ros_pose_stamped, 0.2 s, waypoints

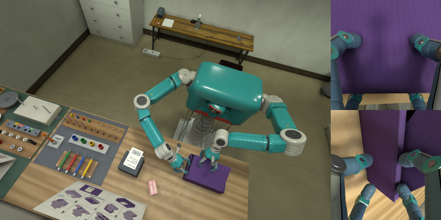R 518 -85 71, 0 69 -73, 70 52 49, 47, tips 0 -30 123, 30 0 123, 0 30 123, -29 0 123. L 464 22 125, 38 0 -93, 66 -71 27, 80, tips 0 46 123, 46 0 123, 0 -47 123, -46 0 123. Base. Camera 793 -191 1077, -51 -11 -85, -34 94 8
right_pose: {position: {x: 0.5183, y: -0.0850, z: 0.0714}, orientation: {x: -0.353, y: -0.860, z: -0.341, w: 0.141}}
right_gripper: {position: 0.0467}
right_thumb: {thumb_x: 0.0000, thumb_y: -0.0302, thumb_z: 0.1229}
right_index: {index_x: 0.0300, index_y: 0.0000, index_z: 0.1233}
right_middle: {middle_x: 0.0000, middle_y: 0.0299, middle_z: 0.1234}
right_ring: {ring_x: -0.0290, ring_y: 0.0000, ring_z: 0.1228}
left_pose: {position: {x: 0.4638, y: 0.0221, z: 0.1253}, orientation: {x: 0.906, y: 0.376, z: 0.178, w: 0.074}}
left_gripper: {position: 0.0802}
left_thumb: {thumb_x: 0.0000, thumb_y: 0.0462, thumb_z: 0.1233}
left_index: {index_x: 0.0463, index_y: 0.0000, index_z: 0.1233}
left_middle: {middle_x: 0.0000, middle_y: -0.0474, middle_z: 0.1232}
left_ring: {ring_x: -0.0464, ring_y: 0.0000, ring_z: 0.1230}
base: {forward: 0.0000, left: 0.0000, turn_left: 0.000}

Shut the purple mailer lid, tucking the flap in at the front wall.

right_pose: {position: {x: 0.5171, y: -0.0839, z: 0.0605}, orientation: {x: -0.355, y: -0.863, z: -0.331, w: 0.139}}
right_gripper: {position: 0.0461}
right_thumb: {thumb_x: 0.0000, thumb_y: -0.0301, thumb_z: 0.1229}
right_index: {index_x: 0.0280, index_y: 0.0000, index_z: 0.1243}
right_middle: {middle_x: 0.0000, middle_y: 0.0290, middle_z: 0.1239}
right_ring: {ring_x: -0.0290, ring_y: 0.0000, ring_z: 0.1231}
left_pose: {position: {x: 0.4713, y: 0.0230, z: 0.1194}, orientation: {x: 0.906, y: 0.376, z: 0.178, w: 0.073}}
left_gripper: {position: 0.0766}
left_thumb: {thumb_x: 0.0000, thumb_y: 0.0460, thumb_z: 0.1233}
left_index: {index_x: 0.0453, index_y: 0.0000, index_z: 0.1234}
left_middle: {middle_x: 0.0000, middle_y: -0.0444, middle_z: 0.1232}
left_ring: {ring_x: -0.0459, ring_y: 0.0000, ring_z: 0.1231}
base: {forward: -0.0001, left: 0.0000, turn_left: 0.000}
